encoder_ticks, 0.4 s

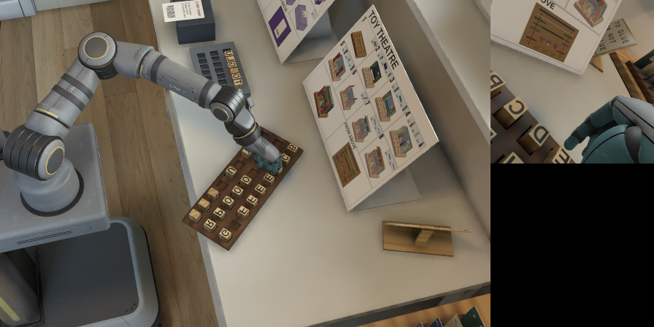R joints -52 72 -86 96 69 47 6, 573 -78 52, 0 0 -100, 68 -73 0, 14, tips 12 21 104, 13 58 105, 5 36 62. Torso joints 403. Base. Camera 290 -796 1255, 16 52 -84, 97 -26 3
1458,2869,1074,3141,2838,2585,2114,14,12,21,104,13,58,105,5,36,62,403,0,0,2048

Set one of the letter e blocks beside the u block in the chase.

1477,2876,1079,3135,2836,2583,2128,14,13,20,104,13,58,105,5,36,62,403,0,0,2048
